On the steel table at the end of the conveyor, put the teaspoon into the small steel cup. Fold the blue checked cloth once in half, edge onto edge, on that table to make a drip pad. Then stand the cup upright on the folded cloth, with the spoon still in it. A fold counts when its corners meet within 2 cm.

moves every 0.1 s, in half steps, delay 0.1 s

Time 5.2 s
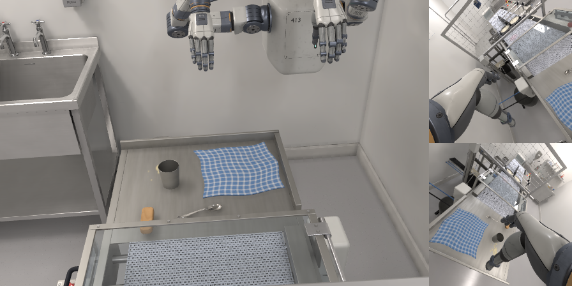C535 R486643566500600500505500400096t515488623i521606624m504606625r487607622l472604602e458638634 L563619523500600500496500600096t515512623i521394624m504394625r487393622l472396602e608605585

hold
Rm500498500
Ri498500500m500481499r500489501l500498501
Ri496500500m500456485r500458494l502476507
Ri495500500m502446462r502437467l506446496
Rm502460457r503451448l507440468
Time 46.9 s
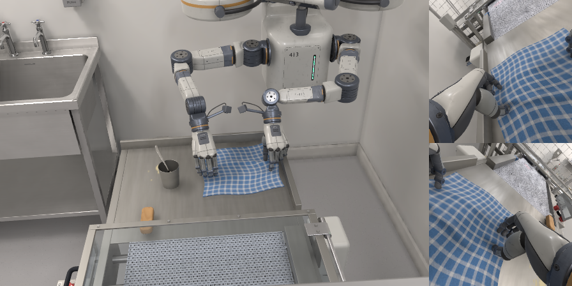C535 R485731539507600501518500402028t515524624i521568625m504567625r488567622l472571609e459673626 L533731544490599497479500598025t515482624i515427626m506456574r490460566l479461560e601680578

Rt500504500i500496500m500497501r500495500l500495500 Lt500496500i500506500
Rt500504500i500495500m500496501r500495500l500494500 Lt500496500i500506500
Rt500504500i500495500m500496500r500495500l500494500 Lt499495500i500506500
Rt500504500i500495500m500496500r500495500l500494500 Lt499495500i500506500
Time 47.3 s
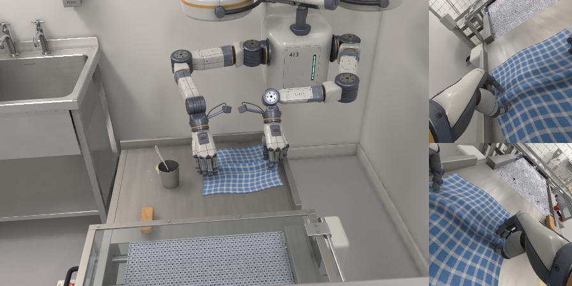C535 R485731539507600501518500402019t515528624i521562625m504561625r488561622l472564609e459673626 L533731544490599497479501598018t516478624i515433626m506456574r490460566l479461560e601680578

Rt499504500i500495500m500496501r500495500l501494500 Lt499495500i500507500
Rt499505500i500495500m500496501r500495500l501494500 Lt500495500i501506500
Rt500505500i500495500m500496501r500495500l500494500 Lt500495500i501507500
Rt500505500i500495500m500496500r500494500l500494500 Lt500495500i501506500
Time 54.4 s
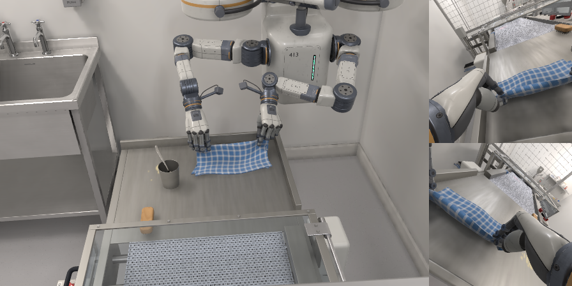C535 R480720555508599486518485403000t516539625i526548625m503549626r488547622l472549610e458669649 L528720560472594479479515597000t516464625i517450625m506455563r490457556l478458551e601685579

R505432446508500502500 L505434446510500498500e512418486
R505436446508500502500 L505436446510500498500e510420489
R507446452509500500500e499504459 L505444451510500498500e508426497
R506454458509500500500e505502433 L504454457508500497500e505434503
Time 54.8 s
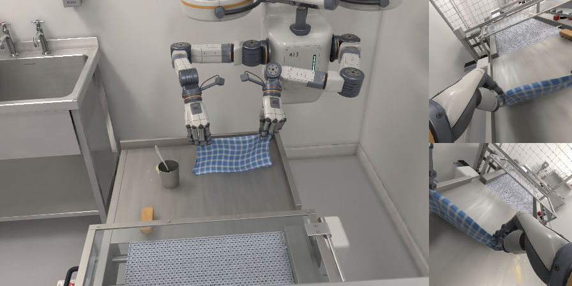C535 R481706544508599493518492402000t516539625i526548625m503549626r488547622l472549610e457670634 L529705549474596487479508597000t516464625i517450625m506455563r490457556l478458551e604668577

R503460459508500502500 L504462462508500497500e502446505
R505464460508500502500 L504464462507500499500e499454506
R504470466506500501500 L505468464507500499500e496462507
R504476471504500502500 L504474471505500498500e494468508
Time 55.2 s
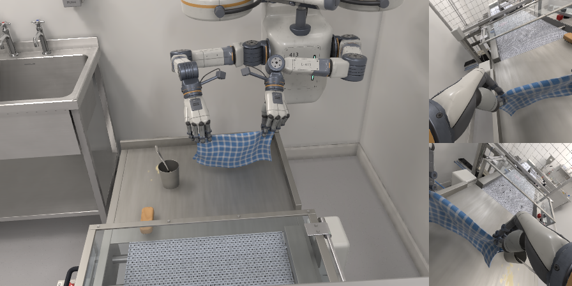C535 R482697535507600500518498402000t516539625i526548625m503549626r487547622l472549610e460669621 L530697540475597493479502598000t516464625i517450625m506455563r490457556l478458551e604658578

R502486483502500501500 L501486485503500499500e497482505
L500496496e499492502
hold
hold
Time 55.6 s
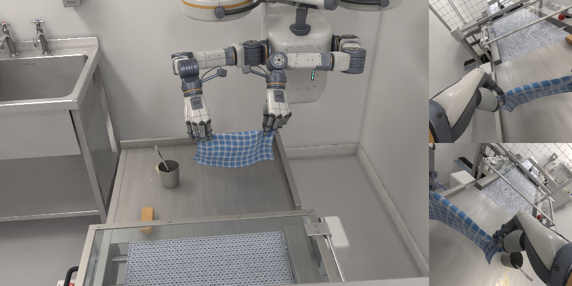C535 R482695532507600501518500402000t516539625i526548625m503549626r488547622l472549610e461669617 L530694537476597495479500598000t516464625i517450625m506455563r490457556l478458551e603655579

hold
hold
hold
hold
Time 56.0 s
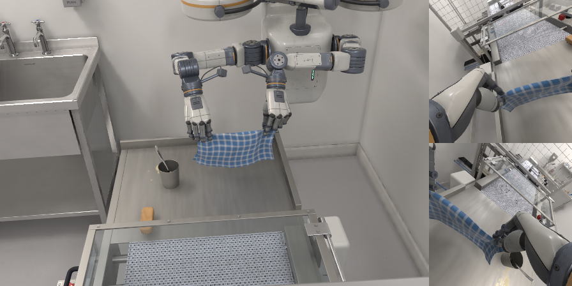C535 R482695532507600501518500402000t516539625i526548625m503549626r488547622l472549610e461669618 L530694537476597495479500598000t516464625i517450625m506455563r490457556l478458551e603655579

hold
hold
hold
hold
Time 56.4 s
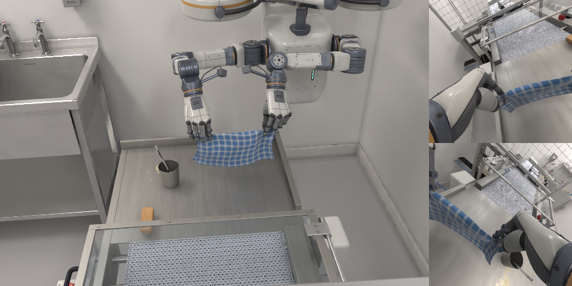C535 R482695532507600501518500402000t516539625i526548625m503549626r488547622l472549610e461669618 L530694537476597495479500598000t516464625i517450625m506455563r490457556l478458551e603655579

hold
hold
hold
hold
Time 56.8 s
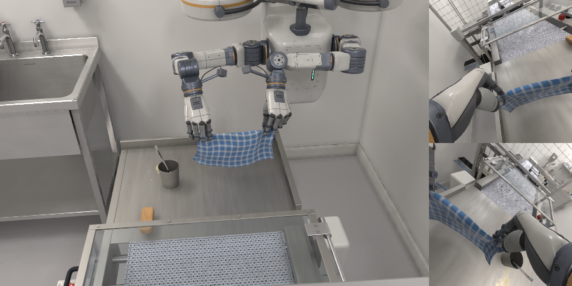C535 R482695532507600501518500402000t516539625i526548625m503549626r488547622l472549610e461669618 L530694537476597495479500598000t516464625i517450625m506455563r490457556l478458551e603655579

hold
hold
hold
hold
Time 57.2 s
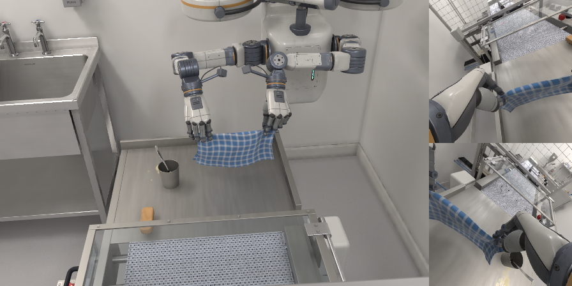C535 R482695532507600501518500402000t516539625i526548625m503549626r488547622l472549610e461669618 L530694537476597495479500598000t516464625i517450625m506455563r490457556l478458551e603655579

hold
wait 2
Re502508492
Re503514490
Re504518488
